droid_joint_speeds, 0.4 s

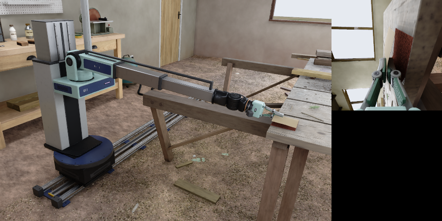R joints -4 85 287 283 -80 -5 -13, 1300 59 810, 99 -2 -10, -10 -7 -99, 1. Torso joints 437. Base. Camera 1415 -1205 1301, -47 80 -38, 86 51 3

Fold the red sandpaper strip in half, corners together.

[0.00, 0.00, 0.000, 0.000, -0.06, 0.00, 0.10, 1.00, 0.000, 0.000, 0.000, 0.000]
